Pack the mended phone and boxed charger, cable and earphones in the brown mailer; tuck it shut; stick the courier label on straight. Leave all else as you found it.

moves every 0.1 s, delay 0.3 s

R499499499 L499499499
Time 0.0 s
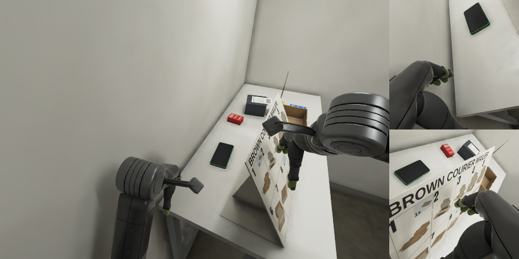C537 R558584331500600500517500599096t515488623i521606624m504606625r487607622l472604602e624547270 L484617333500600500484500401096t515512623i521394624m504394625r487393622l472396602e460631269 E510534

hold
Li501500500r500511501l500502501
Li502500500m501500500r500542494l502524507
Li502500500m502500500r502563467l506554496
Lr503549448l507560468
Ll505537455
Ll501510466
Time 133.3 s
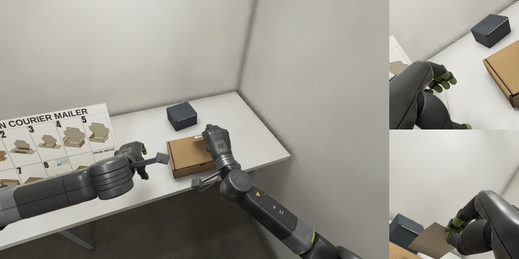C546 R511621364477556580485417554000t515540624i520550625m504552625r488549621l473549609e587625263 L462623334509598520529517406070t515496624i521411625m504411625r487410622l473412610e389587276 E493546

R495508506499503504500
R496511505499503504500
R497513503
R500513498
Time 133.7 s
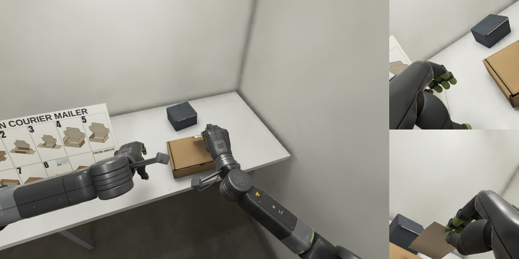C546 R511622365477556580486417554000t515540624i521550626m504551624r488549621l473549609e586626263 L462623334509598520529517406070t515496624i521411625m504411625r487410622l473412610e389587276 E493546

R502511493
R503512490
R503512491
R503513492
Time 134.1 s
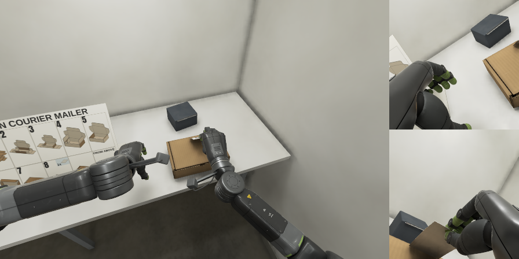C546 R510627366477556580490417555000t515540624i521550626m504551624r488549621l473549609e581628261 L462623334509598520529517406070t515496624i521411625m504411625r487410622l473412610e390587276 E493546

R502513493e501501492
R502514493e501501493
R502513493e501501493
R502513494e500501494
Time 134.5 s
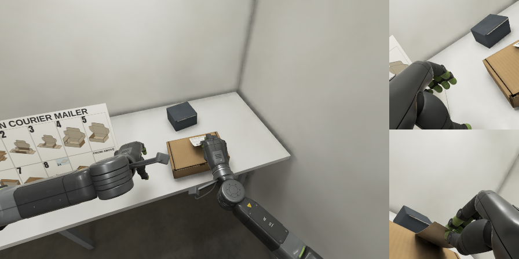C546 R511633362477556580490417555000t515540624i521550626m504551624r488549621l473549609e581629255 L462623334509598520529517406070t515496624i521411625m504411625r487410622l473412610e389587276 E493546

R501512495
R501506497
R500501498
hold
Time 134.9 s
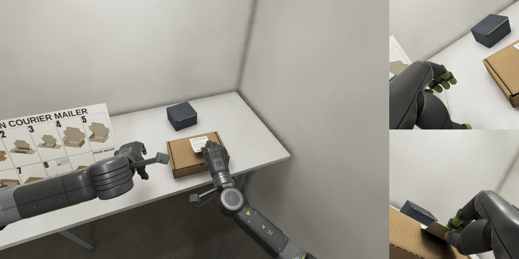C546 R511639359477556580490417555000t515540624i521550626m504551624r488549621l473549609e581629252 L462623334509598520529517406070t515496624i521411625m504411625r487410622l473412610e389587276 E493546

hold
hold
R501497502493500499500t501507498i499495499m500497499
R501495505487499497500t500501500i500499500m500499500
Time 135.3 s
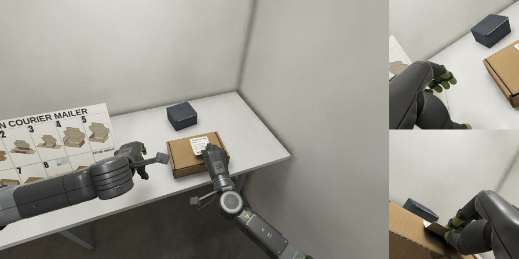C546 R511640359477556580490417555000t515540624i521550626m504551624r488549621l473549609e581629252 L462623334509598520529517406070t515496624i521411625m504411625r487410622l473412610e389587276 E493546

R500493507483498496500t500499500i500501500m500501500r500501500l500501500
R500496507482498496500t500501500i501500500m500500499r500499500l500501500
R500498506481498496500t500500499i500501500m500501500r500501500
R499499506480498496500i500499500
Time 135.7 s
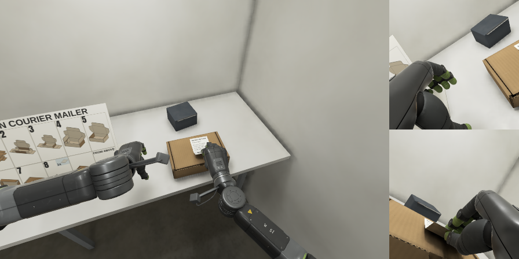C546 R512640360478566572488425565000t515538624i521550626m503551625r488549621l473549609e584628257 L462623334509598520529517406070t515496624i521411625m504411625r487410622l473412610e390587276 E493546

R499499506480498495500t499495500i500507501m500505500r500503499l500504500
R499500506481498495500t499494500i500508499r500506500l500507500
R499500506481498496500t498490501i499509499m500507501r500511500l499513501
R499501506480498496500t499490501i500506499m500504501r500505501l499510500
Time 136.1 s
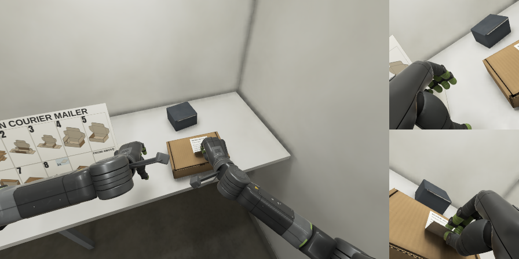C546 R511639362481582553482443581000t516539624i521552626m503552625r488550621l473550609e588623269 L462623334509598520529517406070t515496624i521411625m504411625r487410622l473412610e389587276 E493546

R499503507480498496500t498487501i500506500m500505501r500507501l500506500
R499504507481498495500i500502500l500503500
R499505507481498495500t499487500i500506500m501508500r500509500l500508500
R498504506481499496500t499484500i500511500m501512500r500509500l500510500
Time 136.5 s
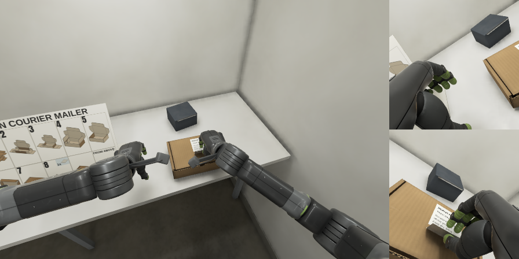C546 R511640364486595528477469592013t516532623i521560626m503559625r488559621l472561610e588616283 L462623334509598520529517406070t515496624i521411625m504411625r487410622l473412610e389587276 E493546

R498504505481499496500t500486499i500511500m500511500r500509500l500510500
R499503503482498496500t499494500i500503500m500503500r500504500l500503500
R500501499487498497500t500495499i500504500m500505500r500506500l500506500
R501500494t500494499i500506499m500508500r500507500l500507500
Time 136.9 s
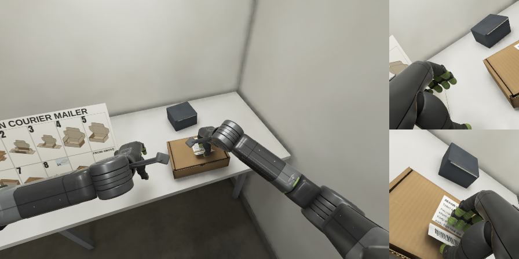C546 R510643365493600496473502596043t515513624i521570626m504571625r488569622l472572609e580609296 L462623334509598520529517406070t515496624i521411625m504411625r487410622l473412610e390587276 E493546

R502500491t501488499i500514500m500515501r500512500l501509500
R503500490t500491500i500510500m500512501r500505500l500508500
R503500492t500497501i500510500m500512501r500507500l500507500
R503500493t500502501i500506500m500511500r500506500
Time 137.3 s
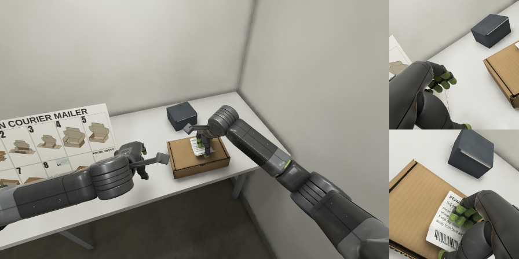C546 R510643365497598481471517594049t514510623i521574625m504573624r488576622l472578610e578607300 L462623334509598520529517406070t515496624i521411625m504411625r487410622l473412610e390587275 E493546

R503500493t501497501i500508500m500516500r500511500l500506498
R503500493t501492500i500510500m500520499r500513500l500509496e506499498
R502500494t500493500m500519499l500509496
Rt500498500m500516499l499506497
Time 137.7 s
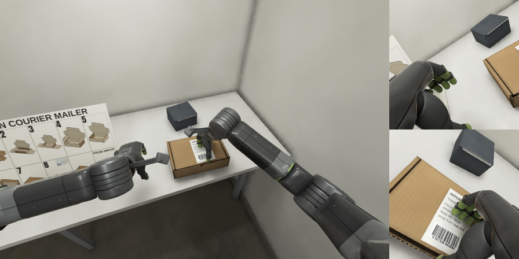C546 R511642361497598481471517594072t515502624i521589625m504589624r488587622l472589609e580608298 L462623334509598520529517406070t515496624i521411625m504411625r487410622l473412610e389587276 E493546

Rl499506498
Rt500501500m500507500
Rm500505501
R503502494m500504501
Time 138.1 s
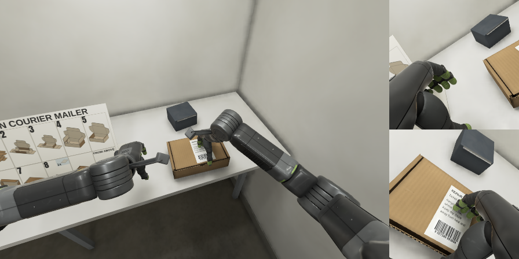C546 R512642360497598482471517594091t515495624i521598625m504604624r488599622l473594607e581608298 L462623334509598520529517406070t515496624i521411625m504411625r487410622l473412610e389587276 E493546

R507503486m500503501
R511504477499501500500m500499501
R514504470m499492502
R506504470m499490502
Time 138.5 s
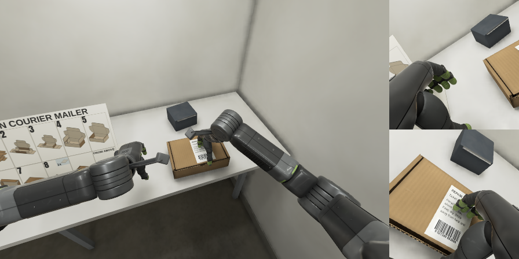C546 R512642359497598482471516594092t515496624i521598625m504606624r488599622l472599605e582608298 L462623334509598520529517406070t515496624i521411625m504411625r487410622l473412610e390587276 E493546

R493503477m499488502
R483503492m500488502
R479502508m500489501
R481501522m501493501
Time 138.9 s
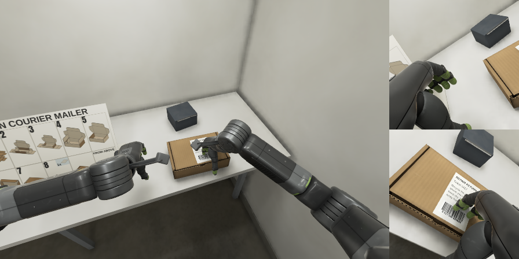C546 R515642348496598483472515595092t515496624i521598625m504607624r488599622l472599605e587611291 L462623334509598520529517406070t515496624i521411625m504411625r487410622l473412610e389587276 E493546

R485501531
R489500537m501504501
R490499538m501508501
R499500531m501510500
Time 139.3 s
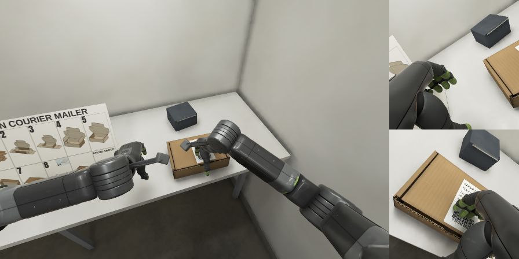C546 R508642353497598481472517594084t515496624i521598625m503590625r488599622l472599605e579610297 L462623334509598520529517406070t515496624i521411625m504411625r487410622l473412610e390587276 E493546

R512500523m500511500
R520494514m500512500
R520485508t500501500i500499500m499509500r500499500l500499501
R517472500502501501500l500499500
